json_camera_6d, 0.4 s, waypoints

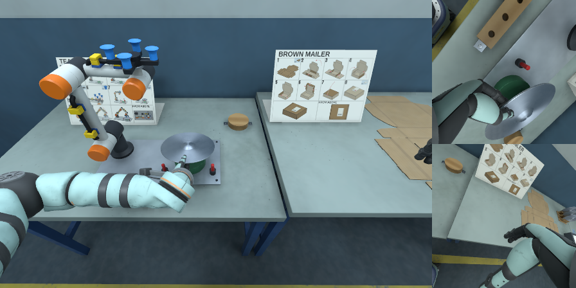R 348 38 279, -19 85 48, 53 -32 78, 81, tips 13 -10 103, 18 89 104, 3 90 105. L -100 48 572, 2 -70 71, 0 -71 -70, 0, tips 14 -36 104, 18 -44 105, 5 -46 104. Base. Head 0 36. Camera 554, 0 -69 -72
{"right": {"position": [0.348, 0.038, 0.279], "rotation": [-0.824, -0.407, 0.395, 0.534, -0.325, 0.780], "gripper": 0.081, "thumb": [0.013, -0.010, 0.103], "index": [0.018, 0.089, 0.104], "middle": [0.003, 0.090, 0.105]}, "left": {"position": [-0.100, 0.048, 0.572], "rotation": [-1.000, -0.010, 0.017, -0.005, -0.713, -0.701], "gripper": 0.000, "thumb": [0.014, -0.036, 0.104], "index": [0.018, -0.044, 0.105], "middle": [0.005, -0.046, 0.104]}, "base": [0.000, 0.000, 0.000], "head": [0.001, 0.628]}

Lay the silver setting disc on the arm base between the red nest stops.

{"right": {"position": [0.348, 0.038, 0.278], "rotation": [-0.824, -0.407, 0.395, 0.535, -0.325, 0.780], "gripper": 0.081, "thumb": [0.013, -0.010, 0.103], "index": [0.018, 0.089, 0.104], "middle": [0.003, 0.090, 0.105]}, "left": {"position": [-0.101, 0.062, 0.585], "rotation": [-1.000, -0.004, 0.009, -0.003, -0.713, -0.701], "gripper": 0.000, "thumb": [0.021, -0.074, 0.077], "index": [0.015, -0.019, 0.088], "middle": [0.005, -0.032, 0.097]}, "base": [0.000, 0.000, 0.000], "head": [0.001, 0.628]}
